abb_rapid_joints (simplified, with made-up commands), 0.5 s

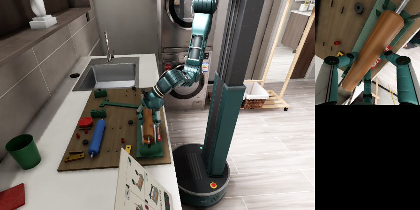R joints -60 14 101 -40 -84 -128, 377 325 100, 17 3 -98, -98 -1 -17, 58, tips 0 -35 153, 33 19 153, -33 19 153. Torso joints 835. Base. Camera 364 1038 672, -3 -83 -56, -100 5 -2
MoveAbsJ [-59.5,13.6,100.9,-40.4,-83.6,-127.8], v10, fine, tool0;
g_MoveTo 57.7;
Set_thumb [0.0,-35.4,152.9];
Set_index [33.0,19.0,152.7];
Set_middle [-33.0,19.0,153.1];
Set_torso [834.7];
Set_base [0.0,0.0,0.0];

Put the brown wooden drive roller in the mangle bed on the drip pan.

MoveAbsJ [-59.6,13.3,100.3,-40.7,-82.8,-127.0], v10, fine, tool0;
g_MoveTo 42.9;
Set_thumb [0.0,-18.9,148.0];
Set_index [27.0,15.0,151.4];
Set_middle [-26.9,15.0,151.8];
Set_base [-0.3,0.0,0.0];
